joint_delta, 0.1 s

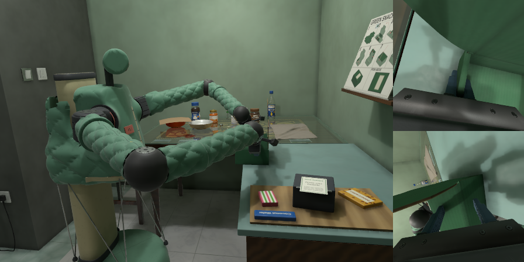R joints 85 47 -87 108 118 -38 50, 763 -12 96, 9 85 -52, -3 -52 -85, 68. L joints 105 51 -113 117 65 -64 71, 785 223 22, 48 -2 -88, -4 -100 0, 9. Torso joints 460. Base. Camera 754 -1242 463, -21 95 -23, 98 20 -6

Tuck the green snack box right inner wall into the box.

R527483470499467495537501 L497502498504480504512491 B500500500
